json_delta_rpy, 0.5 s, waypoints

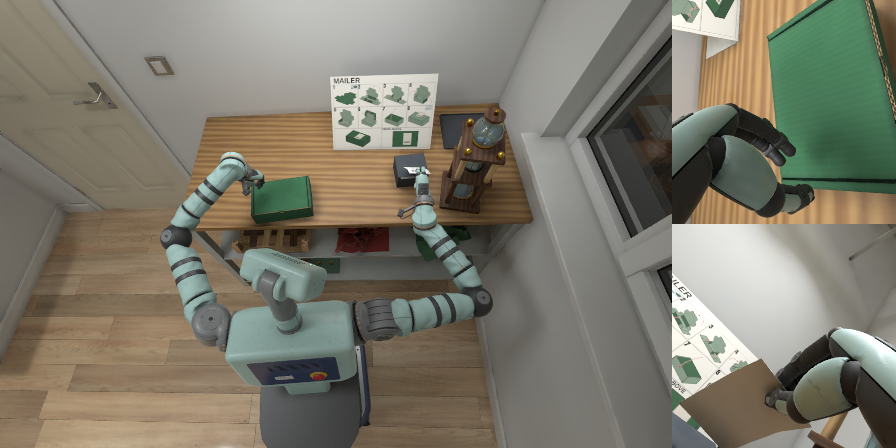R 598 -448 1018, 87 -13 -47, 47 -7 88, 0, tips 13 36 103, 16 44 105, 4 44 104. L 625 161 989, -4 38 -92, -66 68 31, 30, tips 13 -19 104, 18 -60 105, 4 -61 105. Base. Camera -102 -179 2001, 47 4 -88, -7 -99 -8

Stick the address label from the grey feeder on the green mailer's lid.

{"right": {"position": {"x": 1.5, "y": 67.4, "z": 5.3}, "thumb": {"thumb_x": 0.7, "thumb_y": 11.2, "thumb_z": -4.4}, "index": {"index_x": 0.0, "index_y": -10.0, "index_z": -4.0}, "middle": {"middle_x": 0.2, "middle_y": -4.0, "middle_z": -2.0}}, "left": {"position": {"x": -0.1, "y": 0.0, "z": -0.1}, "thumb": {"thumb_x": 0.0, "thumb_y": 0.3, "thumb_z": 0.0}, "index": {"index_x": 0.0, "index_y": -0.1, "index_z": 0.0}, "middle": {"middle_x": 0.0, "middle_y": -0.4, "middle_z": 0.0}}}
